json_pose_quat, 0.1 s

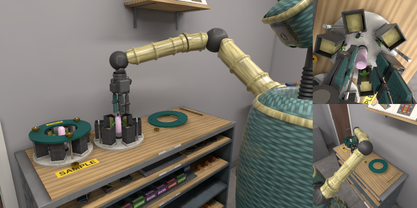R 770 -22 1045, 0 0 -100, -99 15 0, 37. Base. Camera 46 690 1362, 56 -78 -28, -81 -59 0
{"arm": {"position": [0.770, -0.022, 1.045], "rotation": [0.003, -0.652, 0.758, 0.000], "gripper": 0.037}, "base": [0.000, 0.000, 0.000]}

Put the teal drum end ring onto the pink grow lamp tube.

{"arm": {"position": [0.750, -0.070, 1.061], "rotation": [-0.004, -0.659, 0.753, -0.004]}}
